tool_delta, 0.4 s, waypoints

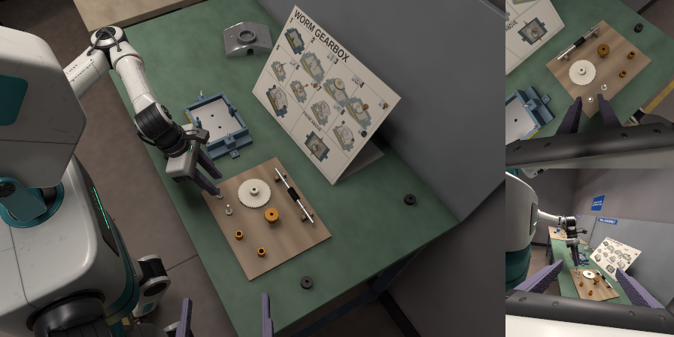R -59 702 172, 0 12 99, 99 -14 2, 128. L -112 863 513, 40 91 -4, -9 0 -100, 38. Base. Camera 936, -2 84 54, 100 2 0

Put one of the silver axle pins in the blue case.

R500500500 L487500534500500500494
